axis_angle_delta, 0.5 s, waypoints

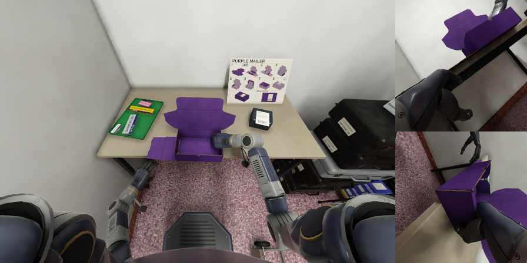R 519 -131 831, 64 -10 -76, -2 99 -14, 3, tips 16 42 122, 20 62 124, 3 60 124, -12 59 120, -27 64 109. L 397 249 721, 67 -31 -67, -61 26 -74, 69, tips 15 -5 124, 21 -89 125, 4 -89 125, -12 -90 121, -27 -88 109. Base. Head 0 52. Camera 104 0 1460, 62 0 -79, 0 -100 0

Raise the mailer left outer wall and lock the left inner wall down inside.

right position: 0.1 0.5 -2.0; rotation: 0.61 0.20 -0.76 6.4; gripper: 0.0; thumb: 0.2 1.2 -0.5; index: 0.0 -0.4 -0.1; middle: 0.1 -0.4 -0.1; ring: 0.0 0.0 0.1; little: 0.0 0.0 0.0
left position: 0.0 0.0 0.0; gripper: 7.0; thumb: 0.0 0.0 0.0; index: 0.0 0.0 0.0; middle: 0.0 0.0 0.0; ring: 0.0 0.0 0.0; little: -0.1 -0.2 -0.1
base: 0.0 0.0 0.0
head: 0.1 0.0
